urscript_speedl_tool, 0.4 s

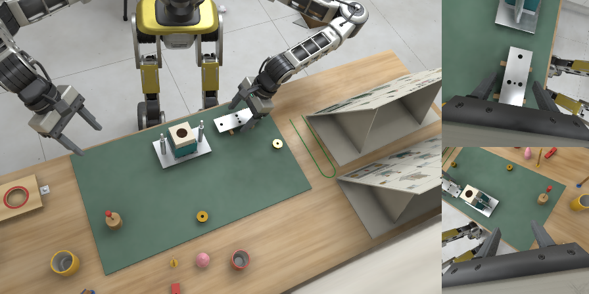R -237 768 396, 48 85 -20, -39 0 -92, 64. L 143 925 572, -39 90 -17, -41 0 91, 76. Base. Camera 959, 9 89 45, 100 -10 0

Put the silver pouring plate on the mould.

speedl(in_tool([0.000, 0.000, 0.000, 0.00, 0.00, 0.00]), a=5) # right
rq_move(107) # right
speedl(in_tool([0.000, 0.000, 0.001, 0.00, 0.00, 0.00]), a=5) # left
rq_move(167) # left
set_base([0.000, 0.000, 0.000])
